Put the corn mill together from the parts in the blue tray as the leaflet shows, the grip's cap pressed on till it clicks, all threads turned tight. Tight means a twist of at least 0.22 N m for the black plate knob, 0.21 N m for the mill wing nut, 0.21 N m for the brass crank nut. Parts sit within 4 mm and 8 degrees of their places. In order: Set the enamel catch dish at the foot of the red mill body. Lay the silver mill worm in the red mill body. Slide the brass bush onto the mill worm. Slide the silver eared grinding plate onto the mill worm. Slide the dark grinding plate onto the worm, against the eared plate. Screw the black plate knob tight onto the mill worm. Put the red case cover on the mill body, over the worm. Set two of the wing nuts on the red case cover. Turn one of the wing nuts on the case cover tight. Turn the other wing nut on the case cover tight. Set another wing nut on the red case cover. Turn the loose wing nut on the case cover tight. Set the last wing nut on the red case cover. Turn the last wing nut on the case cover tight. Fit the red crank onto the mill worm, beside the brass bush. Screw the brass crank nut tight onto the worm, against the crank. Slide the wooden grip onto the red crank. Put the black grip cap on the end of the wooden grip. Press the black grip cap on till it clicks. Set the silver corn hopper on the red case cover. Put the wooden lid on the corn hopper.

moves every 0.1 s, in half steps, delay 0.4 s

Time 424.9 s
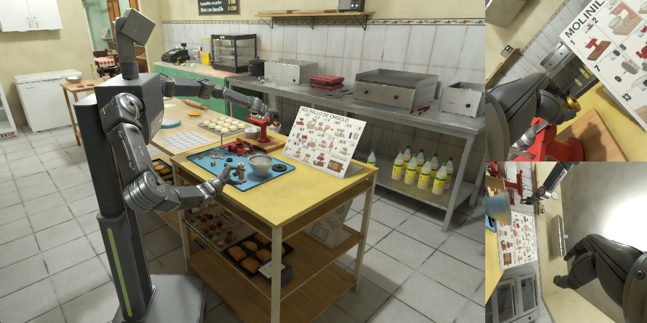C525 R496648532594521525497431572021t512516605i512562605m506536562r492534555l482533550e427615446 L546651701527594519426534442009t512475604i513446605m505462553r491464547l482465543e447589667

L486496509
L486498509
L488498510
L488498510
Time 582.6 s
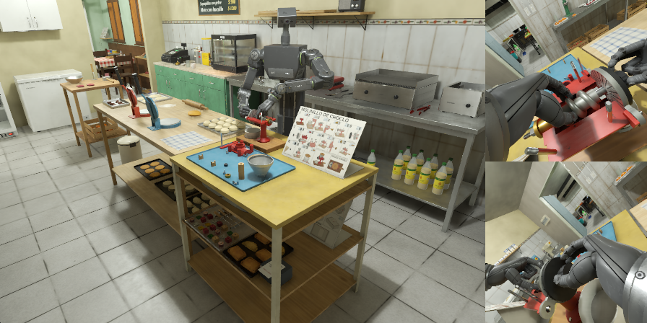C525 R509646747562499422422500438028t513518605i520559605m505560605r492534556l482532550e502646870 L526647725483597520578501562026t512480604i521444606m506439605r492466552l482467547e626598744

R490520492m500498499
R488490490i499496500
R490460492i500499500m500501501
R496440498
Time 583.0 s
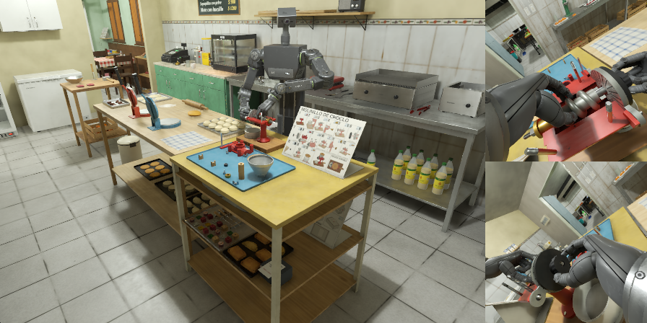C525 R510653748562498422422500438030t513519605i521564606m505561606r492534556l482532550e502647870 L526647725483597520578501562026t512480604i521444606m506439605r492466552l482467547e626598744

R504438504i500501500m500501500
R510446510t506504500
R514478513t507507500
R516510513
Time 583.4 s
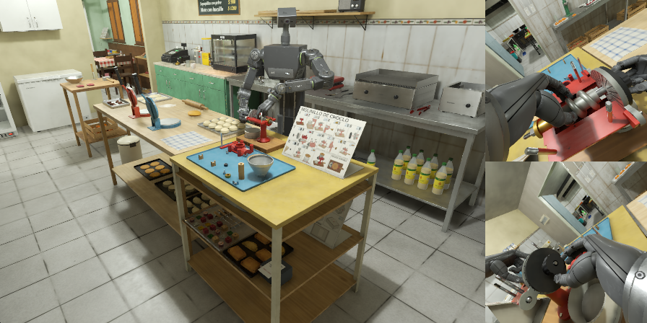C525 R508654746562499422422500438028t512518605i520559605m505559605r492534556l482532550e501646868 L526647725483597520578501562026t512480604i521444606m506439605r492466552l482467547e626598744

R512538512t500501500
R508558506
R500560500m499495500
R494550496m499494499
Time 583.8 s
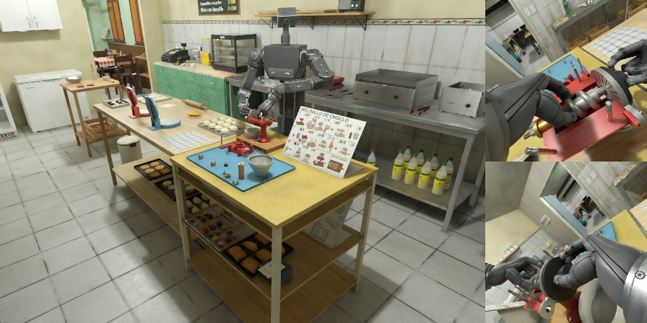C525 R509646747562499422422500438029t513518605i520560605m505560605r492534556l482532550e501646870 L526647725483597520578501562026t512480604i521444606m506439605r492466552l482467547e626598744

R490520492i499494499m500498500
R486488491
R490460492i500499500
R496440498
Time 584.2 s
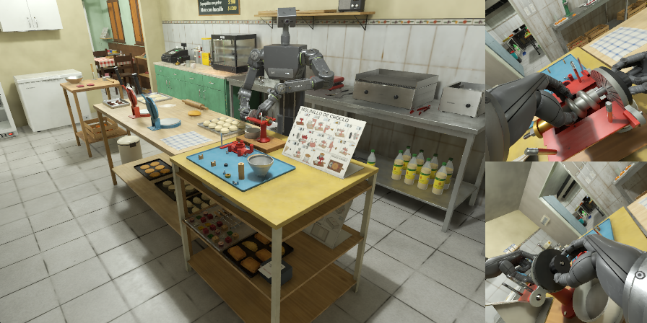C525 R510654747562498422422500438030t513519605i520564606m505560606r492534556l482532550e502647869 L526647725483597520578501562026t512480604i521444606m506439605r492466552l482467547e626598744

R504438504
R510446510t506504500
R516476511t507507500
R516510513t504505499
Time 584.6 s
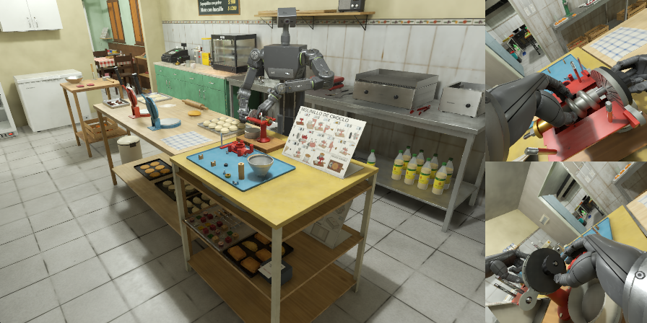C525 R508654746562499422422500438028t511518605i520559605m505559605r492534556l482532550e501646868 L526647725483597520578501562026t512480604i521444606m506439605r492466552l482467547e626598744

R512540512t501501500
R508558508t499500500
R500560500
R496550496t499499500m499494498
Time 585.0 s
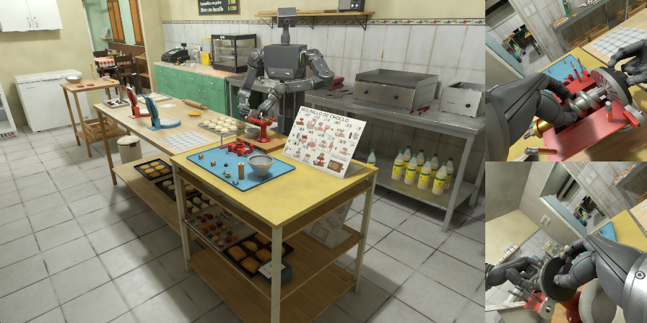C525 R509646747562499422422500438028t513519605i520559605m505560605r492534556l482532550e502647870 L526647725483597520578501562026t512480604i521444606m506439605r492466552l482467547e626598744

R490520492i499494499m499498499
R488488490
R490460492i500499500m500501500
R496442498i500501500
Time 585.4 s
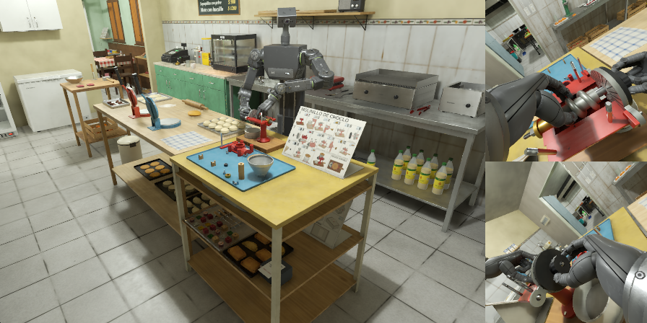C525 R510653747562498422422500438031t513519605i521564606m506561606r492534556l482532550e503647870 L526647725483597520578501562026t512480604i521444606m506439605r492466552l482467547e626598744

R504438504
R510446510t507504500
R516474511t509508500
R516510513t504504499
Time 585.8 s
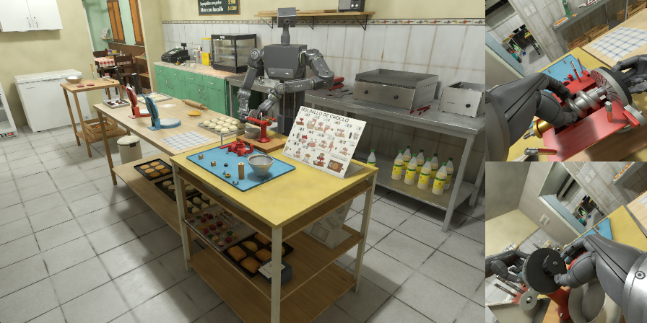C525 R508654746562499422422500438028t511518605i520559605m505559605r492534556l482532550e501646868 L526647725483597520578501562026t512480604i521444606m506439605r492466552l482467547e626598744

R512540512t500501500
R508558506m500499500
R500562500
R496552496i499497500m499493499
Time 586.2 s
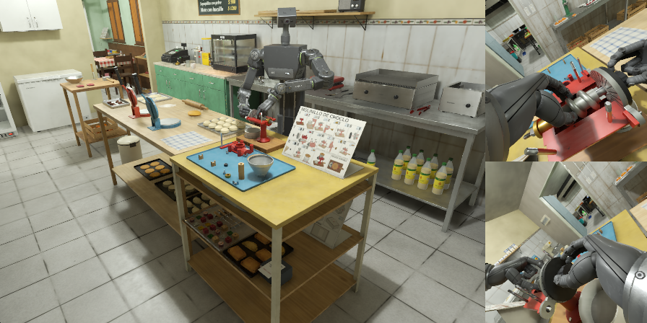C525 R509646747562499422422500438029t513518605i520560605m505560605r492534556l482532550e502646870 L526647725483597520578501562026t512480604i521444606m506439605r492466552l482467547e626598744

R490520492i498494500m500497500
R486488491i499496500m500499500
R490460492i500499500m500501500
R496440498
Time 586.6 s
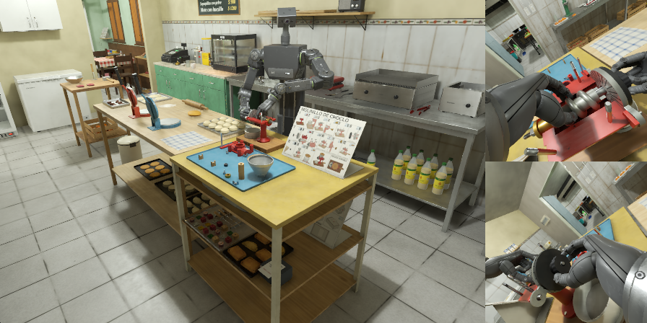C525 R510653747562498422422500438031t513519604i521565606m506562605r492534556l482532550e503647870 L526647725483597520578501562026t512480604i521444606m506439605r492466552l482467547e626598744

R504438504i500501500
R512446510t508502500
R516472513t514504501
R517508515t512507500 Lt504492499i498508498
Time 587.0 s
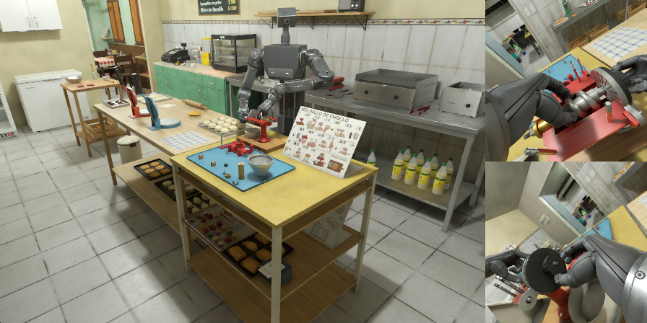C525 R508654746562499422422500438028t511518605i520559606m505559605r492534556l482532550e501646868 L526647725483597520578501562026t512480604i521444606m506439605r492466552l482467547e626598744

R512540512t502502500 Lt505491498m500508498
R508560506t499500500 Lt505490498i497509498
R500564500t497499500m499495499 Lt505489497i497510497m500509497
R496556496m499493499
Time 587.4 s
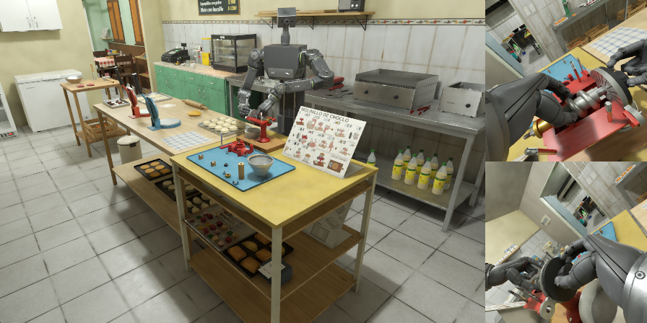C525 R509646747562499422422500438029t513518604i520560606m505560605r492534556l482532550e502647870 L526647725483597520578501562026t512480604i521443606m506439605r492466552l482467547e626598744

R494536496i498494499 Lt505487497i498511497m500510497r500499499l500500499
Ri499495499m500499500 Lt505485497
Ri500499500m500501500 Lt506484496i497512497m499511497
hold
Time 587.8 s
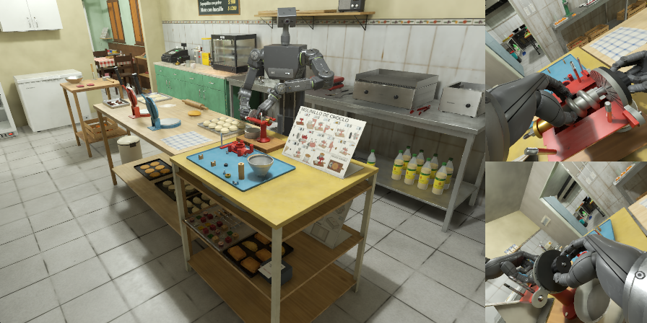C525 R510653747562498422422499438032t514519604i521565606m506563606r492534556l482532550e503647870 L526647725483597520578501562026t512479604i521443606m506438605r492466552l482467547e626597744

Lt506483495i497513496m499512496r500500499
hold
R500492498
R494480494
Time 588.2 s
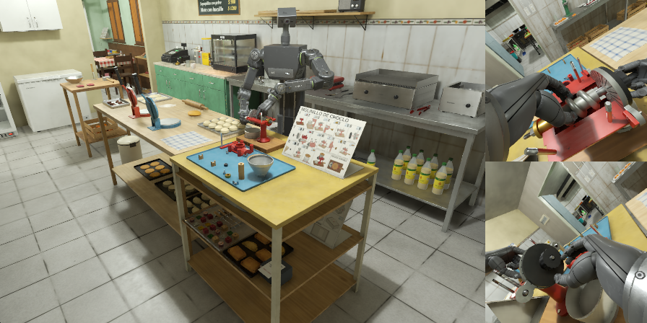C525 R509657747562498422422500438028t513519604i520559605m505560605r492534556l482532550e502646869 L526647725483597520578501562025t512479604i521444606m505439605r492465551l482467546e626598744

R492462492
R494444496
R502438502
R508440508 Lt506486497i497512497
R514458511t511504501 Lt506491498i498509497m500509497
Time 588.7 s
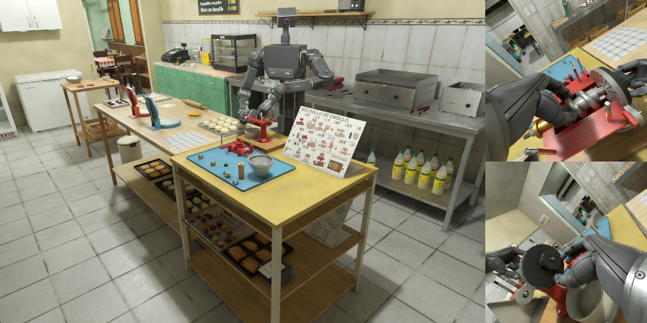C525 R508656746562499422422500438028t513519604i520559606m505560605r492534556l482532550e501646868 L526647725483597520579501562025t512479604i521444606m505439605r492465551l482467546e626598744

R516492513t510507500 Lt504494499i498508498m500508498r500500501
R516526511t503503500
R510550508t499501500
R504564504t498499500
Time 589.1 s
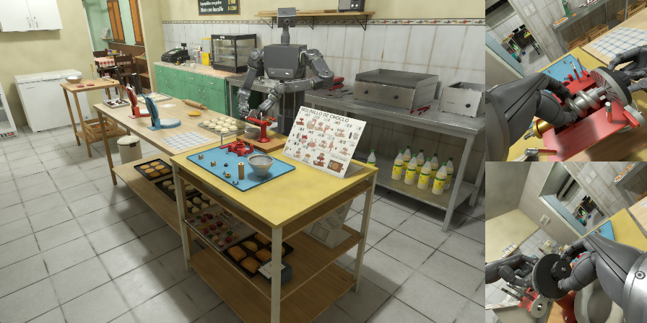C525 R508648746562499422422500438033t506513604i520559606m505560605r492534556l482532550e501646869 L526647725483597520579501562025t512479604i521444606m505439605r492465551l482467546e626597744

R498558498m499494499 Lt505492499r500500501l501500501
R494542494i498496499m499493499
R488506490i498494499m500498500
R488474490
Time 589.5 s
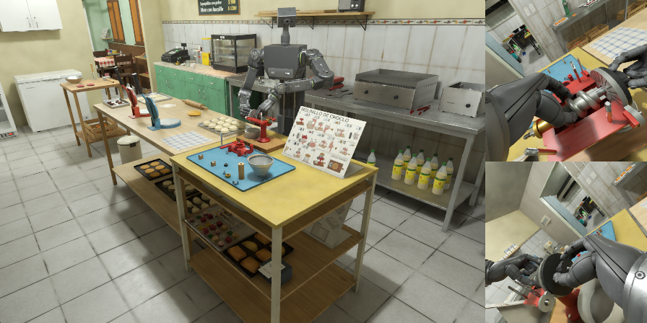C525 R510649748562498422422500438030t514520605i520560606m506565606r492534556l482532550e503647870 L526647725483597520578501562026t512480604i521444606m505439605r492465551l482467546e626598744

R492448494i501500500m500501500
R500438502i501501500m500501500
R508440508t504502500
R514458511t511504500
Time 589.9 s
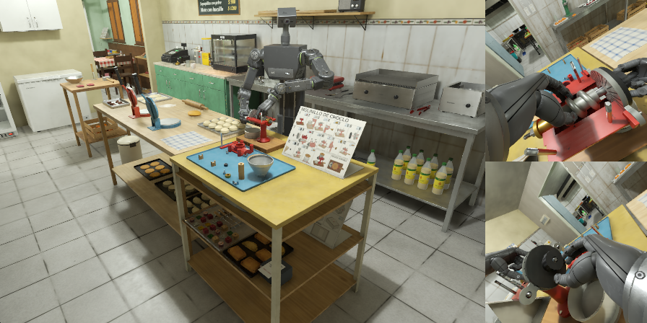C525 R509656746562498422422500438028t513519605i520560605m505558605r492534556l482532550e501646868 L526647725483597520578501562026t512480604i521444606m505439605r492465552l482467547e626598744

R518492513t510508500 Lt504490498i498509497
R516526511t503503500 Lt505489497i498510497m500509497
R510552508t499500500 Lt505488497r500500499
R504564504 Lt505487497i497511497m500510497l500500499
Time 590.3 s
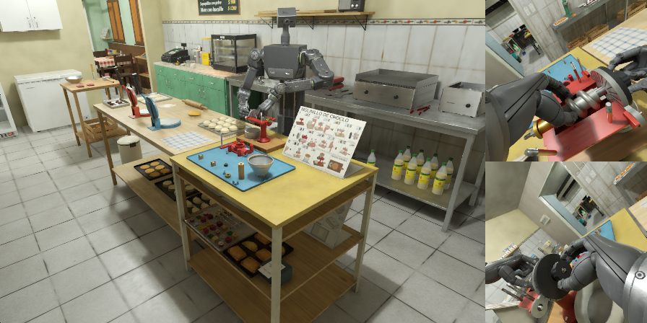C525 R508648746562499422422500438034t506513604i520560605m505559605r492534556l482532550e501646869 L526647725483597520578501562026t512480604i521444606m505439605r492465552l482467547e626597744

R496558498m499494498
R492542494m499493498 Lt505491499i497509498m500508498
R488506490i498494499m500498499 Lt504493499i498508498m500507498
R490474492m500500501
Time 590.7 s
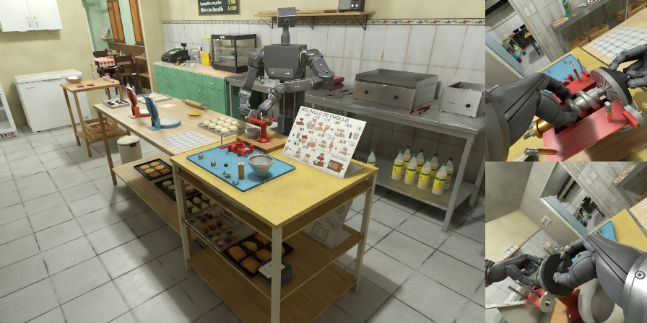C525 R510649747562498422422499438030t514520604i520560605m506565606r492534556l482532550e503647870 L526647725483597520578501562025t512479604i521444606m505439605r492465552l482467547e626598744

R494448494i500499500m500501501 Lt505491498m500508498l500500501
R500438500i500501500 Lt505489498i498509498
R508440506 Lt505488497i498510497m500509497
R512458512t510504501 Lt504491498i498510497m500508498
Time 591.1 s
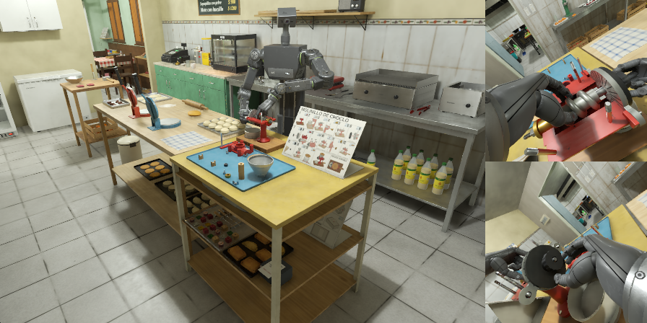C525 R509656746562498422422500438028t513519604i520560605m505559605r492534556l482532550e501646868 L526647725483597520578501562026t512480604i521444606m505439605r492465551l482467546e626598744

R517492515t510507500 Lt504490498m500509498
R514526513t503503500
R510550510t499501500
R504564504m499497499 Lt504493499i498508498m500507498
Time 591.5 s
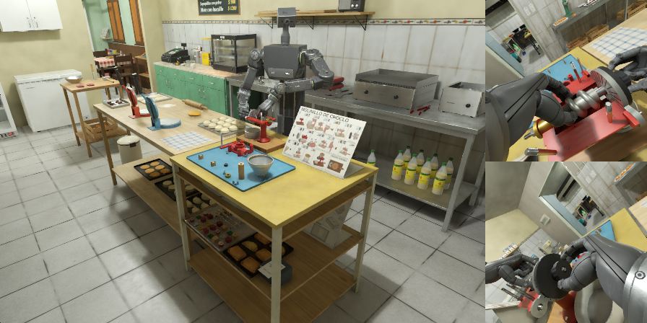C525 R508648746562499422422500438034t506513604i520560605m505559605r492534556l482532550e501646869 L526647725483597520578501562025t512479604i521444606m505439605r492465551l482467547e626597744

R498560496t498499500m499493498
R494542492i498495500m499493498e495498482
R488506490i499494500m500498500
R488474492m500501500
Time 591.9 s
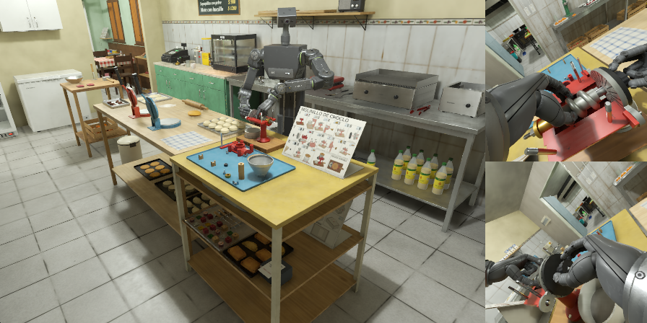C525 R510649748562498422422500438031t514520604i520560605m506565607r492534556l482532550e503647870 L526647725483597520578501562025t512479604i521444606m505439606r492465551l482467547e626597744

R492448496i500499500 Lr500500501
R500438500i500501500m500501500
R508438506t504502500
R514458511t510504500
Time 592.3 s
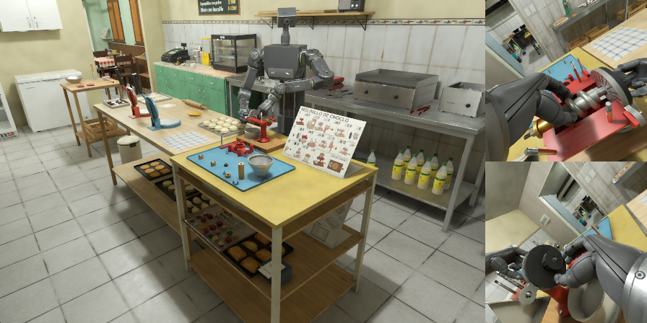C525 R509656746562498422422500438027t512519605i520560605m505558605r492534556l482532550e502646868 L526647725483597520578501562026t512480604i521444606m505439605r492465551l482467547e626598744

R517492515t511507500
R516526513t503503500 Lt504491498i497508498
R510550508t500501500
R504564504t498499500
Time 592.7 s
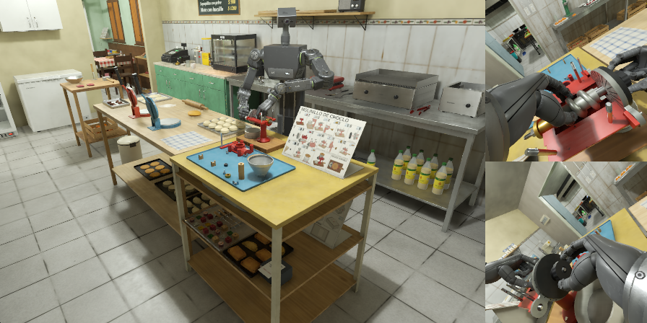C525 R509647746562499422422500438032t509515605i520560605m505560605r492534556l482532550e501646869 L526647725483597520578501562026t512480604i521444606m505439605r492465552l482467547e626597744

R498560496m499493499
R492542494i498495499m499493498 Lt505490498i498510497m501509497
R488506490i498494499m500498499 Lt505489498r500500499
R488474492 Lt505487497i498511497m500510497l500500499
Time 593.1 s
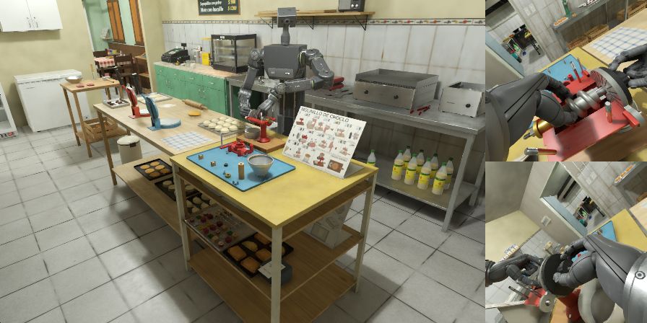C525 R510649748562498422422499438030t514520604i520560605m506565606r492534556l482532550e503647870 L526647725483597520578501562026t512479604i521444606m505439605r492465552l482467547e626597744

R494448494i500500501m500501501
R500438500i501501500m500501501 Lt505485496i497512496
R508438506t503502500 Lt505488497i497510497m500509497
R514458511t510504501 Lt504494499i498508498m500507498
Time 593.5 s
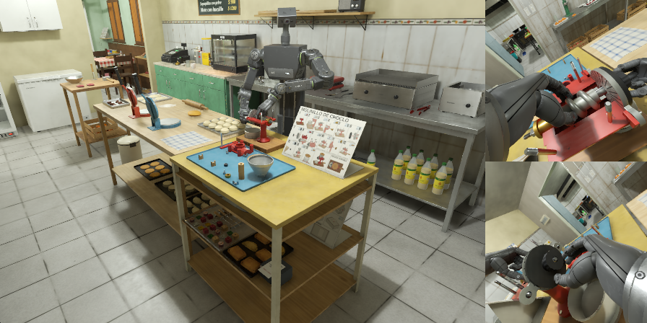C525 R509656746562498422422500438027t513519604i519559605m505558604r492534556l482532550e501646868 L526647725483597520578501562025t512480604i521444606m506439605r492465552l482467547e626598744

R519492515t509508500
R514526513t503503500 Lt504492499m500508498r500500501l501500501
R510552508t500501500
R504564504t498499500m499497499
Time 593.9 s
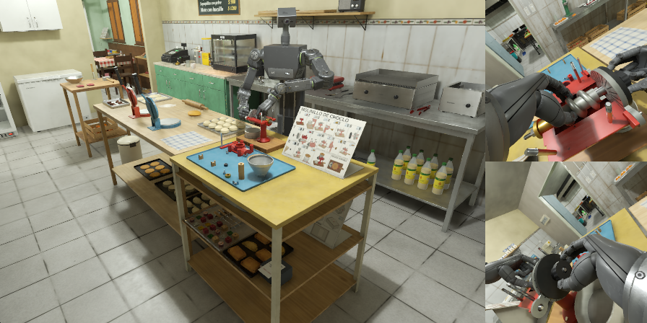C525 R509646746562499422422500438032t509515604i520560605m505560605r492534556l482532550e501646869 L526647725483597520578501562025t512479604i521444606m505439605r492465551l482467546e626597744

R498562498m498493498
R492542494i498495500m499493498
R488506490i498494500m500498500
R488472490m500501500
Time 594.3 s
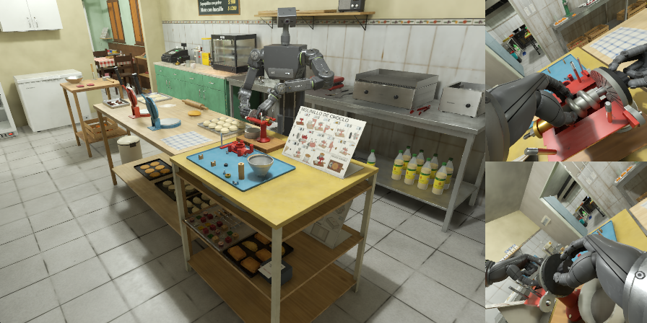C525 R510649747562498422422499438030t514520604i520560605m507565607r492534556l482532550e503647870 L526647725483597520578501562026t512479604i521444606m505439605r492465552l482467547e626597744

R494448494i499500500 Lt504490498i497509498
R500438500i500501500m500501500
R508440508 Lt504492499i498508498m500507498
R514458511t510504501 Lt504491498i498509497m500508497
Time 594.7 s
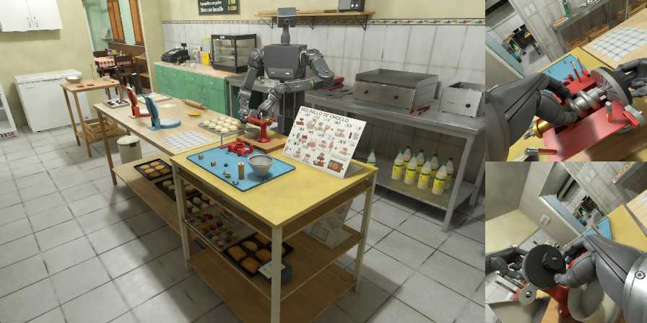C525 R509656746562498422422500438027t513519604i520560605m505558605r492534556l482532550e502646868 L526647725483597520578501562026t512480604i521444606m506439605r492465552l483467547e626598744

R517492515t510507500
R514526513t503503500 Lt505488497i497510497m500509497r500500499l500500499
R510550508t499501500
R504564504t498499500
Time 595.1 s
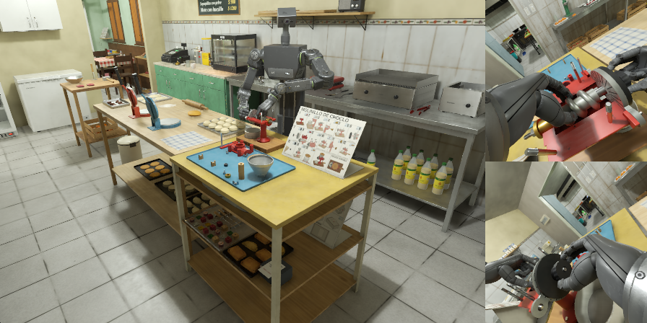C525 R509647746562499422422500438032t509515605i520560606m505560605r492534556l482532550e502646869 L526647725483597520578501562026t512479604i521444607m506439605r492465552l483467547e626597744

R498560496m499493499 Lt505487497i497511497m500511497
R492542494i498495499m499493499 Lt505486497i497512497
R488504490i498493499m500498500 Lt505484496i497513496
R488474492i500497500 Lt505483495m500512496r500500499
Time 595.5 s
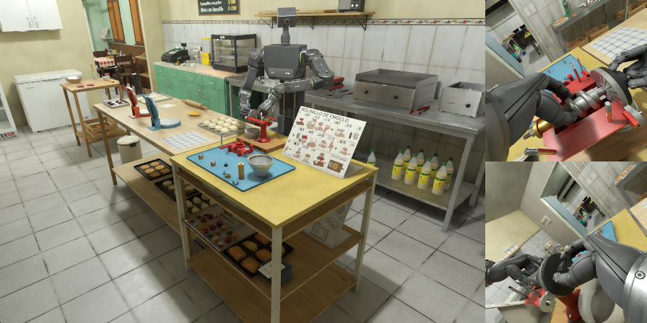C525 R510649748562498422422499438031t514520605i520560606m506565606r492534556l482532550e503647870 L526647725483597520578501562025t512479604i521444606m506439605r492465552l482467547e626597744

R494448494i501500500m500501500
R500438500i500501500 Lt506481495i497514496m500513496l500499499
R508440506t503502500i500501500 Lt506480494i497515495m500514495
R510452510t509505500 Lt506482495i497514495m500513495
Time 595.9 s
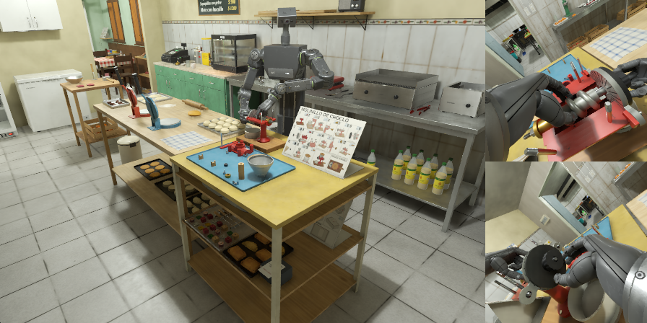C525 R509655746562498422422500438027t513519605i519559605m505559605r492534556l482532550e501646868 L526647725483597520578501562025t512479604i521444606m506439605r492465551l482467547e626598744

R510474508t508507500
Rt503503500 Lt506480494i497515495m499514495
Rt499500500 Lt506479493
Lt506477493i497516495m499515495r500499499
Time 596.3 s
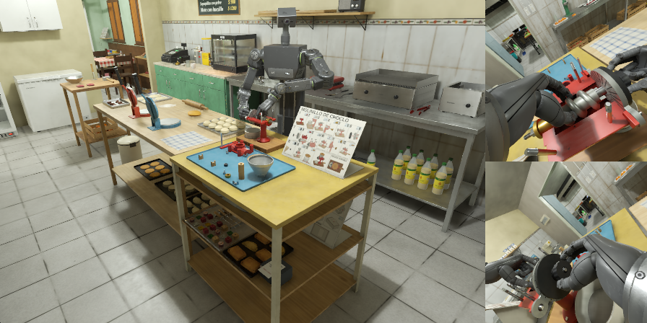C525 R509647746562499422422500438031t510515605i520559605m505559605r492534556l482532550e501646869 L526647725483597520578501562025t512479604i521444606m506439605r492465551l482466546e626597744

Rt499499500
R502502502
R506512506
R510526510
R510544510
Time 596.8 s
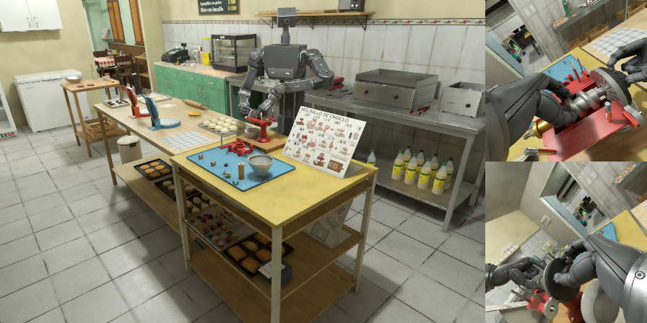C525 R509645747562499422422500438027t513519605i520559605m505559605r492534556l482532550e502646870 L526647725483597520578501562024t512479604i521445606m505439605r492465550l482466546e626598744

R508560506
R500566500
R494552494m499492498 Lt507477492i497517494m500517494l500500499
R490522490i498493499
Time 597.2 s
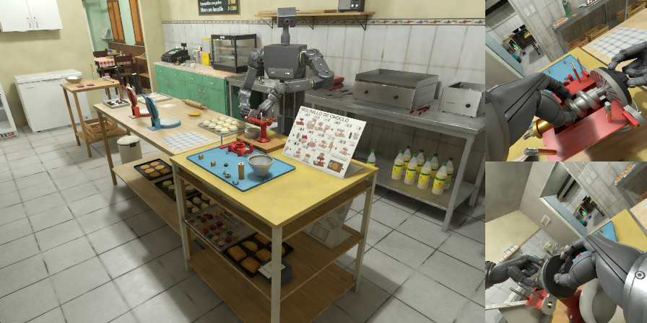C525 R510647747562498422422499438029t513519605i520559605m506562606r492534556l482532550e503647870 L526647725483597520578501562024t512478604i521445606m505439605r492465550l482466545e626597744

R488490490i498494499m500499500
R496472498i500499500m500501501
R504464506i500501500
R508472508m500501500
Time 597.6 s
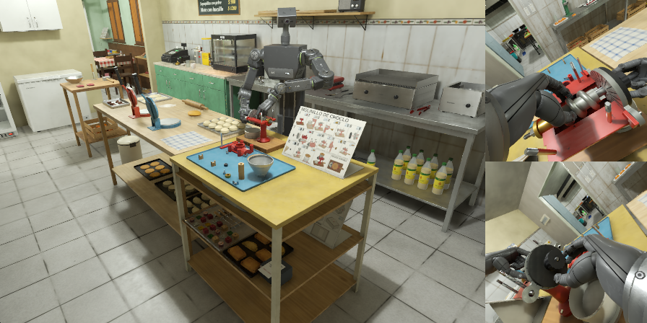C525 R510656747562498422422500438028t513519605i520561606m505559605r492534556l482532550e503647869 L526647725483597520578501562024t512478604i521445606m506439605r492465550l482466545e626597744

hold
hold
Rt502508499i500497500m500497500
Rt502520495i499491498m500490497r500500498l500501499
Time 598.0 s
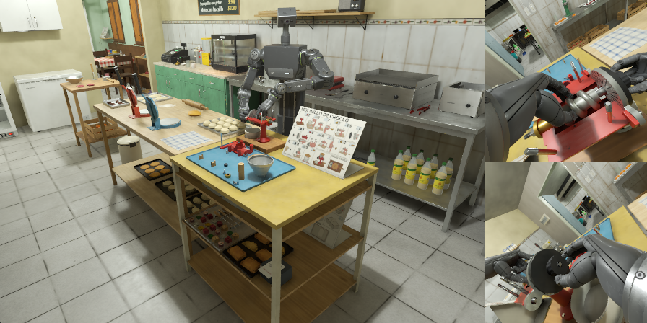C525 R509652746562499422422500438029t510518605i520560605m505559606r492534556l482532550e501646869 L526647725483597520578501562024t512478604i521445606m506439605r492465550l482466545e626597744

Rt503531489i499485496m499485494l501500498
Rt504534486i498482495m499483493r500500497
Rt504534486i498482495l501500498
Rr500500498l501500498
Rr500500498 Lt508477492i496518494
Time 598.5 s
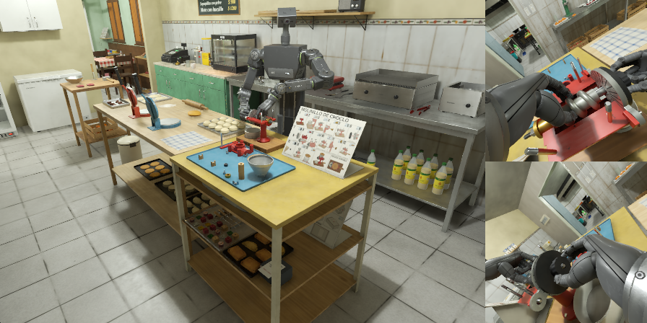C525 R509651746562499422422500438028t511519605i520560605m505559605r492534555l482533549e502646869 L526647725483597520578501562024t512478604i521445606m506439605r492465550l482466545e626597744

Rt503533486r500500498l500500498
hold
Rr500500498l500500498
hold
R502498502506500496500r500500498l500501499
R502498502513500484500
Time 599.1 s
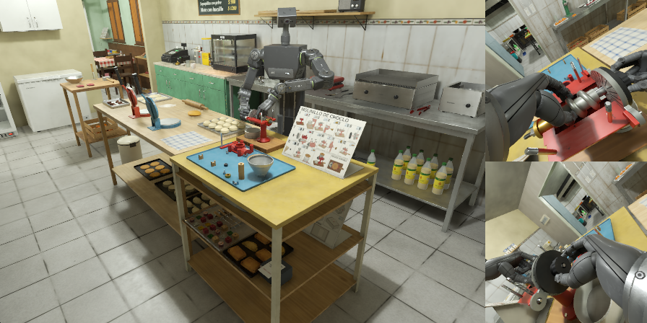C525 R509651746562499422422500438026t511520604i520560605m504558605r492534551l483533546e502646869 L526647725483597520578501562024t512478604i521445606m506439605r492465550l482466545e626598744

R502498502521500473500
R502498502525500469500e492498500
R502498502527500467500r500501499l500501499
R502500502529500467500
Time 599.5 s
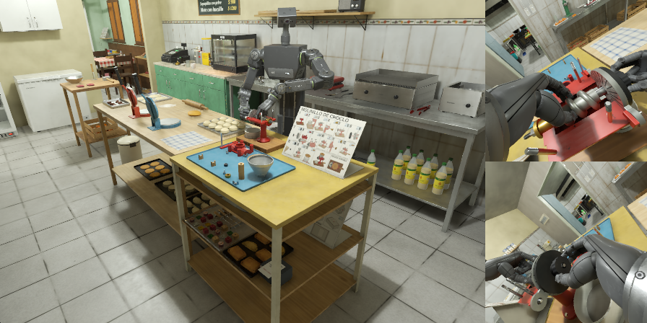C525 R509651746562499422422502438026t510520604i520560605m504558605r492533549l482533544e502646869 L526647725483597520578501562024t512479604i521445606m506439605r492465550l482466545e626598744

R502500504525500471500
hold
Rt511531487i497483494r500501499
Lt507483495i496515495m499514495
